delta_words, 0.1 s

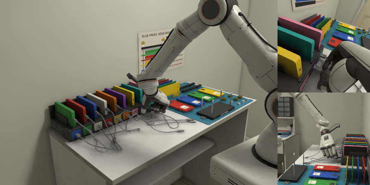R 37 555 1234, -28 92 26, 69 1 72, 0, tips 24 52 155, 26 82 157, 9 62 105, -14 58 93, -30 56 84. Base. Camera 572, -1 34 94, 100 2 0

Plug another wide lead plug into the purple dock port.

R left 1 away 1 tipaway 0t501502498i501496497m500500499r500500500l500500500 B500500500
